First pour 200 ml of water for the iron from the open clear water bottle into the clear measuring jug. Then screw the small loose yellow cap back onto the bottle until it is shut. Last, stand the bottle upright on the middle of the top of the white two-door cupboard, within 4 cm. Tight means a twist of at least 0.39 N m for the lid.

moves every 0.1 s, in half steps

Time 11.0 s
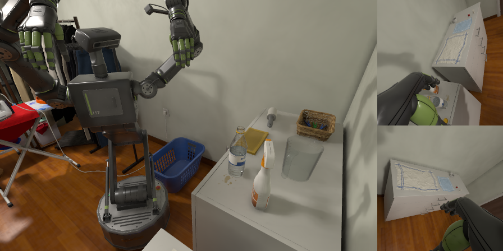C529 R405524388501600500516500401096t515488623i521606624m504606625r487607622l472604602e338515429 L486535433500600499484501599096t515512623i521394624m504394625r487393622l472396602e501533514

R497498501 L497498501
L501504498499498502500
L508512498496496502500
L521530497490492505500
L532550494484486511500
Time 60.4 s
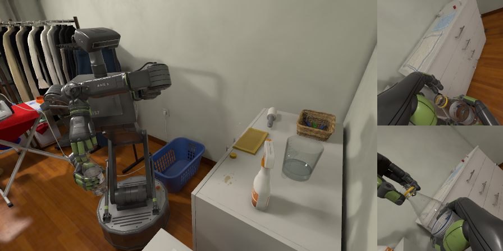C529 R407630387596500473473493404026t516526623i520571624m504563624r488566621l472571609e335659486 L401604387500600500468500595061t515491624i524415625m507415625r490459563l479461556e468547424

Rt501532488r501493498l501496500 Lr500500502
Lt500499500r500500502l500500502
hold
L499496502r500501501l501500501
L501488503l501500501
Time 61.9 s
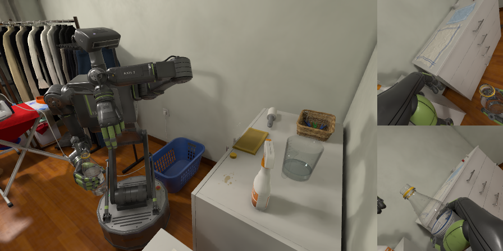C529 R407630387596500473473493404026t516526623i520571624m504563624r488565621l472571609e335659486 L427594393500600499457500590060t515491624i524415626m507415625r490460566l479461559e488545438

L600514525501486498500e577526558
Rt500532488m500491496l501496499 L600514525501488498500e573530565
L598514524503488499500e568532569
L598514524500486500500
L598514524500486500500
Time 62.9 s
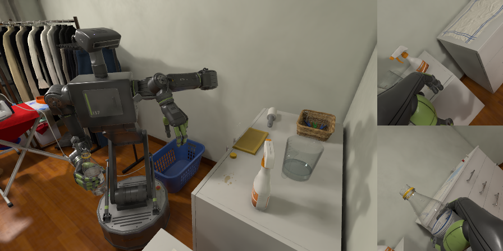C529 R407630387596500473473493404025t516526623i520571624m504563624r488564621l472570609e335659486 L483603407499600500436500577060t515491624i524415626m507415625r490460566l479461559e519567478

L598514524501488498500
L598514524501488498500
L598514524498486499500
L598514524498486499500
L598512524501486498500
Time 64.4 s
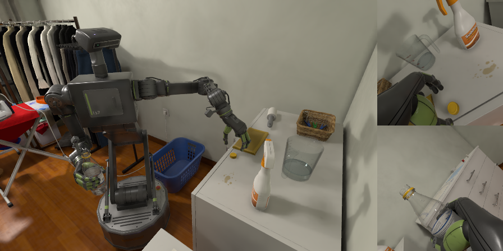C529 R407630387596500473473493404025t515526623i520571624m504563624r488564621l472570609e335659486 L544624422500600500418500557060t515491624i524415626m507415625r490460566l479461559e519586512

hold
Rt500531489i501484497m500492497r500495499l500496500 L498502499
hold
hold
Rr500498499
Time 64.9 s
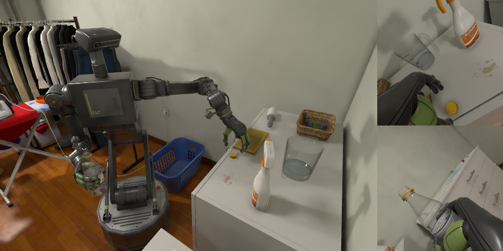C529 R407630387596500473473493404025t515526623i521571624m504563624r488564621l472571609e335659486 L545625421500600500418500557060t515491624i524415626m507415625r490460566l479461559e519586512

hold
R497500498 L497498498
Rr500495499 L495498497
hold
hold
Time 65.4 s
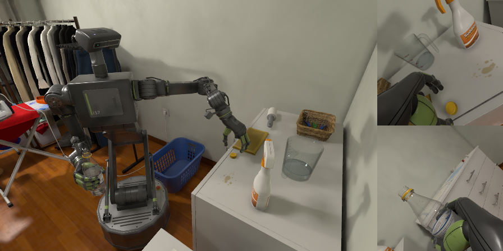C529 R407630387596500473473493404025t514526623i521571624m504563624r487564621l472571609e335659486 L544625421500600500418500557060t515491624i524415626m507415625r490460566l479461559e519586512

Rr500499499
hold
L497502501t500495500i500505500m499505500
Rt502531489r501494498 L496514502
L497530505i500505500m500505500
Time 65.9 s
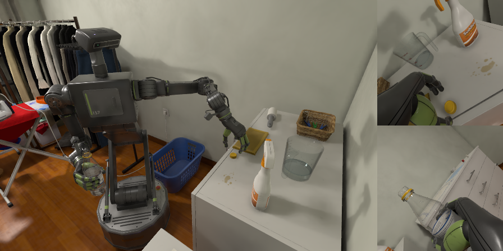C529 R407630387596500473473493404025t514526623i521571624m504562624r487564621l472571609e335659486 L544627422500600500418500557052t515487624i524420626m506420625r490460566l479461559e519586512

L498540503t500496500i500505500m500505500
Rr500496499 L498542503t500496500i500505500m500505500
L496534502t500496500i500505500m500505500
L497522501t500496500i500506500m500505500
L498510499t500496500i500506500m500505500
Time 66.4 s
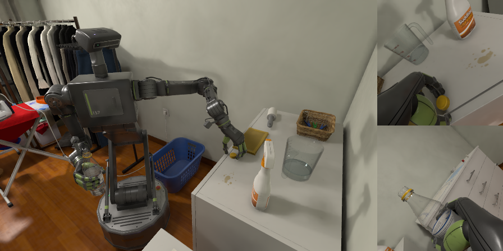C529 R407630387596500473473493404025t514526623i521570624m504562624r487564621l472571609e335659486 L544636422500600500418500557038t515481625i524428626m506428625r490460566l479461559e518586513

Rt503531489m501493497r501497499l500495499 Lt500496500i500506500m500505500
Lt500496500i500506500m500505500
Lt500495500i500506500m500505500
Lt500495500i500506500m500505500
Lt500495500i500507500m500505500
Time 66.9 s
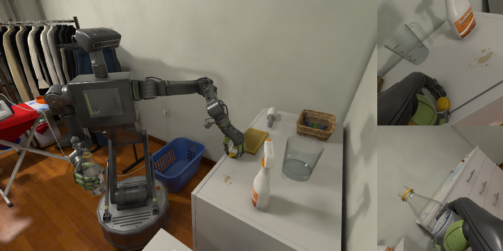C529 R407630387596500473473493404025t515526623i521570624m504562624r488564621l472570609e335659486 L544636422500600499418500557026t515476625i524435626m506434626r490460566l479461559e518586513

Lt500494499i499505499m500502499
Lt502477493i498511496m500509496r500499498l500500498
Lt504462484i497518492m499516492r500500497
Lt505458480i496521491m499520490r500500497l500500497
Lt505459481i496523491m499521490r500500497
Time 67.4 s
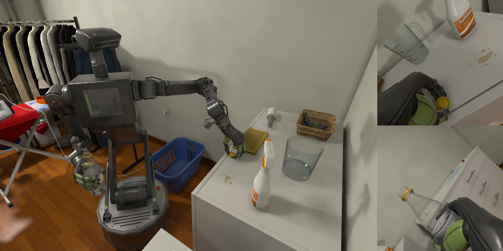C529 R407630387596500473473493404025t515526623i521570624m504562624r488564621l472570609e335659486 L544637422500600499418500557022t515473624i524436625m506435625r490460563l479461556e518586513

Lr500500497l501499498
Lr500500497l501499498
Lr500500497l500499498
R500498500498498499500 L498494499
R510498504499496497500 L498484499r500499497l500500498
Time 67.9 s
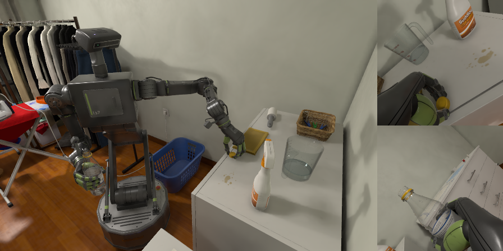C529 R407630387597499474474492404025t515526623i521570624m504562624r488564621l472570609e334659486 L544636422500600500418500557021t515473624i526437626m505436625r490460559l479459554e518586513

R525498506499494494500 L493466496500498500500
R540498511496492491500 L484448495500496500500l500499498
R544498513495490490500 L469440490501490498500r499499499
R536498511495490492500e501500484 L444444484501484498500
R522498507496494495500e505500492 L421450479500480500500
